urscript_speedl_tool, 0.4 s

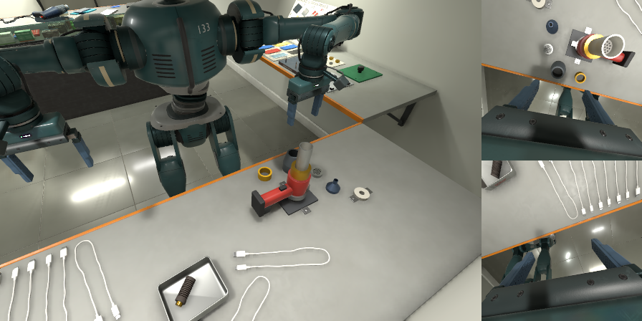R -406 374 369, 0 100 0, -93 0 -37, 110. L 181 397 601, 1 100 0, -86 1 -51, 83. Base. Camera 642, -1 69 72, 100 1 0

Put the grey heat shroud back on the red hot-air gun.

speedl(in_tool([0.000, 0.000, 0.000, 0.00, 0.00, 0.00]), a=5) # right
rq_move(0) # right
speedl(in_tool([-0.036, -0.023, 0.220, 0.00, 0.00, -0.11]), a=5) # left
rq_move(62) # left
set_base([0.000, 0.000, 0.000])
